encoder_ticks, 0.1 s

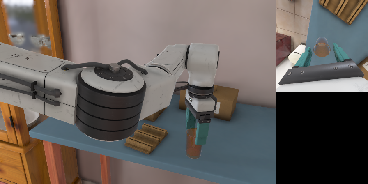R joints 85 79 -90 89 79 -90 61, 739 -433 79, 0 0 -100, 83 55 0, 71. Torso joints 407. Base. Camera 136 -533 461, 83 40 -39, 43 -90 0
3010,2943,1025,3061,2943,1028,2743,71,407,0,0,2048

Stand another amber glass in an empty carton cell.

3009,2943,1025,3061,2943,1028,2743,49,407,0,0,2048
